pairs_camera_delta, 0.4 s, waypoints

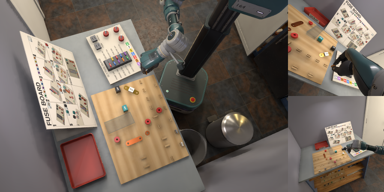R 13 -117 1035, -16 33 93, -92 28 -26, 0, tips 15 41 125, 16 56 126, 7 45 62, -10 43 56, -22 42 50. Base. Camera 1045, 8 -31 -95

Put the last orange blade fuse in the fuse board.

position x=-39 y=-49 z=+21 rotation rx=+1.8 ry=-6.6 rz=-20.1 thumb thumb_x=+1 thumb_y=+10 thumb_z=-3 index index_x=+1 index_y=-9 index_z=-3 middle middle_x=+0 middle_y=+0 middle_z=+0 ring ring_x=+0 ring_y=-1 ring_z=+1 little little_x=+0 little_y=+0 little_z=+0 | base forward=+0 left=+0 turn_left=+0.0
